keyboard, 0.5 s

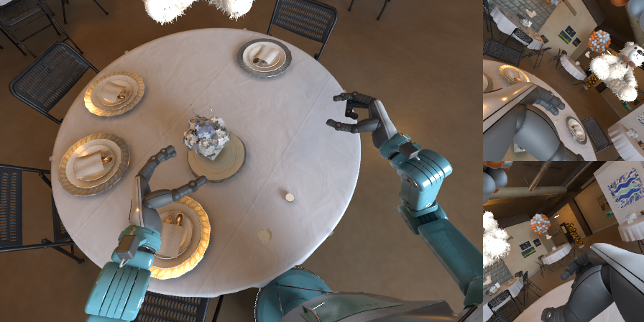R 221 447 351, -90 23 37, 33 -18 93, 34, tips 15 13 124, 15 80 125, 6 43 73. L -123 401 183, 70 15 70, 71 -15 -68, 88, tips 16 5 124, 21 -99 125, 4 -99 125. Camera 951, -2 90 43, 100 2 0

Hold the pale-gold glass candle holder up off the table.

R> a3 f116 s13 k6 e1 l9 z9 L> d32 f115 s14 k3 e11 j11
